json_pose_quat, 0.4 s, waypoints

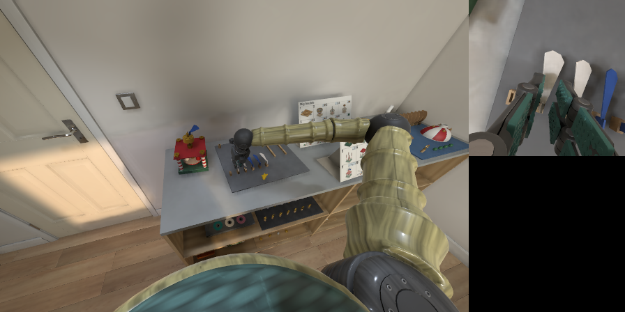R 693 -260 880, 34 -2 -94, -4 -100 1, 18. Base. Head -21 42. Camera 128 -30 1487, 69 -26 -68, -35 -94 0
{"arm": {"position": [0.693, -0.260, 0.880], "rotation": [0.008, 0.985, -0.018, 0.172], "gripper": 0.018}, "base": [0.000, 0.000, 0.000], "head": [-0.359, 0.741]}

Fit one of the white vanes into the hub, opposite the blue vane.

{"arm": {"position": [0.693, -0.260, 0.870], "rotation": [0.006, 0.985, -0.023, 0.171], "gripper": 0.000}}
